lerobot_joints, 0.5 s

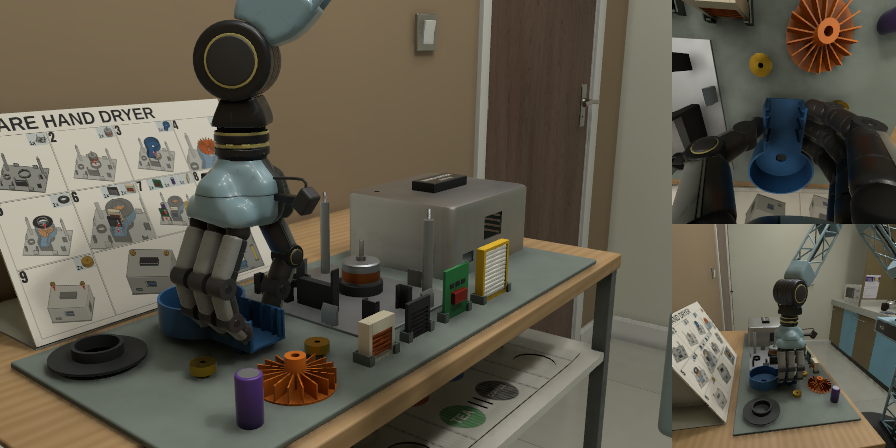R joints 7 40 32 109 -32 40 -54, 655 195 54, 0 0 -100, -14 99 0, 47, tips 0 -36 175, 30 35 177, 0 35 178, -30 34 178. Torso joints 522. Camera 14 625 339, 73 -64 -24, -66 -75 -1
{"j1.pos": 6.7, "j2.pos": 39.9, "j3.pos": 32.1, "j4.pos": 109.3, "j5.pos": -31.7, "j6.pos": 39.8, "j7.pos": -53.7, "grip.pos": 31, "thumb_x.pos": 0.0, "thumb_y.pos": -36.1, "thumb_z.pos": 175.0, "index_x.pos": 30.3, "index_y.pos": 34.7, "index_z.pos": 177.4, "middle_x.pos": 0.0, "middle_y.pos": 34.5, "middle_z.pos": 177.7, "ring_x.pos": -30.3, "ring_y.pos": 34.3, "ring_z.pos": 177.7, "t1.pos": 521.6}

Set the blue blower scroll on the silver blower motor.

{"j1.pos": 7.8, "j2.pos": 35.3, "j3.pos": 31.0, "j4.pos": 108.9, "j5.pos": -26.1, "j6.pos": 42.7, "j7.pos": -46.4, "grip.pos": 21, "thumb_x.pos": 0.0, "thumb_y.pos": 2.3, "thumb_z.pos": 159.1, "index_x.pos": 30.3, "index_y.pos": 12.7, "index_z.pos": 171.5, "middle_x.pos": 0.0, "middle_y.pos": 11.6, "middle_z.pos": 171.8, "ring_x.pos": -30.3, "ring_y.pos": 11.4, "ring_z.pos": 171.8, "t1.pos": 521.7}
